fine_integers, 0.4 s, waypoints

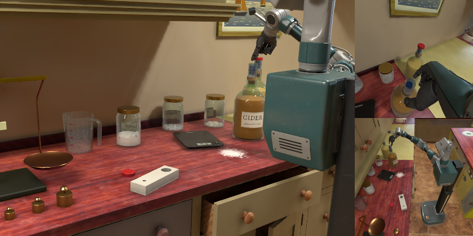R 586 -529 1285, 37 17 -91, 42 -91 0, 37, tips 15 11 124, 15 82 125, 6 44 74, -10 40 66, -21 39 59. Base. Camera -439 976 1452, 68 -69 -24, -71 -71 3
58622,-52933,128539,-29195,-6403,-6163,3653,1506,1135,12441,1536,8221,12535,576,4356,7393,-982,3990,6599,-2147,3906,5916,0,0,0

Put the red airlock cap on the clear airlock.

49716,-42923,125884,-28842,-7484,-6224,3754,1516,1043,12437,1538,8279,12533,574,4345,7324,-986,3981,6600,-2120,3916,5886,-3,-4,-2
